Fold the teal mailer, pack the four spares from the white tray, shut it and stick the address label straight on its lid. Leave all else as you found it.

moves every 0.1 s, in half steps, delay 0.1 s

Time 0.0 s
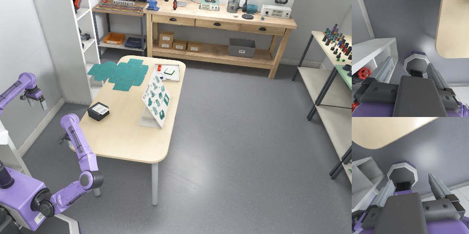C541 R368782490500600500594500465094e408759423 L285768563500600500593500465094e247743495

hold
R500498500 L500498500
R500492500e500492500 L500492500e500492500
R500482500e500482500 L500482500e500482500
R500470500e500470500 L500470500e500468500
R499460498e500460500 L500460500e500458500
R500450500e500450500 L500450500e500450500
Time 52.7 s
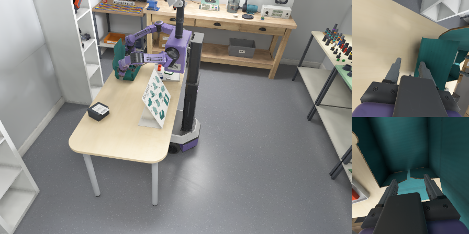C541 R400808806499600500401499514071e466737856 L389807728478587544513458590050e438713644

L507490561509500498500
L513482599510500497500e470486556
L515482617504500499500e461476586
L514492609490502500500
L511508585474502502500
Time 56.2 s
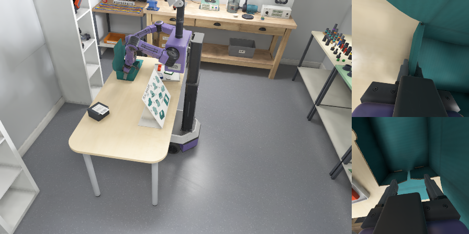C541 R400808807499600500401499515072e466737856 L392823747472596504515500599014e427708692

L496538495e492526503
R501522502 L496536495
L495534494
hold
L494530495
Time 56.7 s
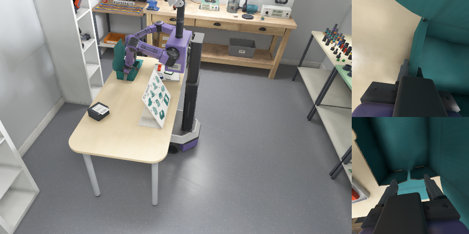C541 R400808807499600500401499515071e466737856 L393825747474596504514500599014e426711692

hold
hold
R506492518500512497460 L496516498498500501490
R514466537500530497460 L499506498
R514458570500558500460 L498504501
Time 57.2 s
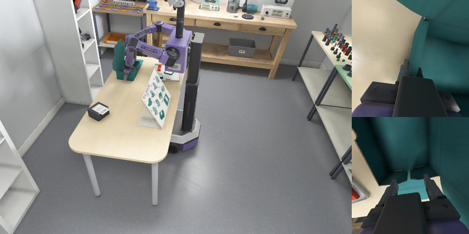C541 R400808807500600500401500516058e466737856 L393826747475597504514500599014e426711691

R517468596500582500469e554474547
R517494613500598500500e556488545
R518512620500604497500e556494543 L498504501501500502500
R517526619500606497500e553500535
R515534617500606500500e550502532
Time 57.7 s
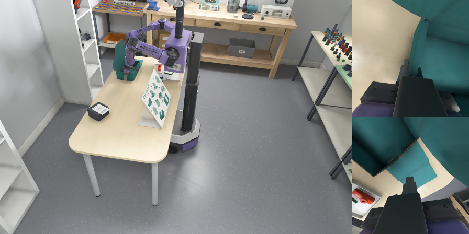C541 R404804828500600500428500570000e478733866 L393826746475597503514500599013e426710692

R516548612500606500500e542510525
R515562607500604500500e532514518
R513586591502600499500e520522510
R511598573502590499500e510528503
R507580545502562499500
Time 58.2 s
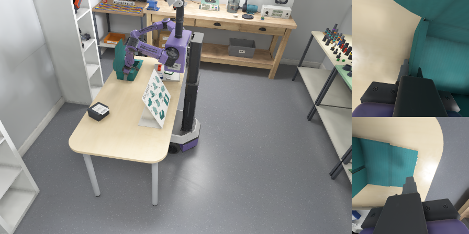C541 R407816849500600500494500600000e484736870 L393826746475597504514500599013e426710692

hold
hold
R500504500501502502500
hold
hold
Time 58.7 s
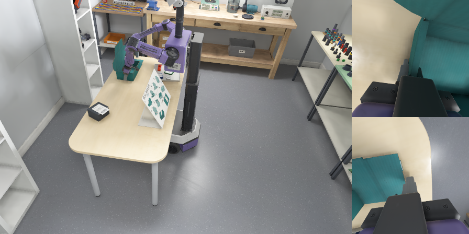C541 R408823853501600500514500599000e484738870 L393826747475597504514500599013e426710692

hold
R500514497
R501528494
R501532494
R501524494
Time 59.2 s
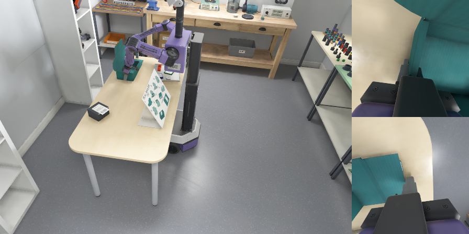C541 R408826853500600500514500599000e484738869 L393826747475597504514500599013e426710692

R498512484
R496502475
R495492474
R496480482
R496470482497500500500
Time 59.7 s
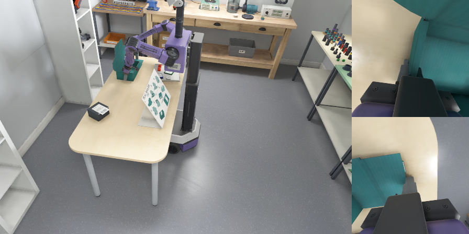C541 R408827851501600502515498599000e482738868 L393826746475597503514500599013e426710691

R496462482496500501500
R496456478488500501500
R495452474480500503500
R493450462469500506500
R492450451462500507500e521502511
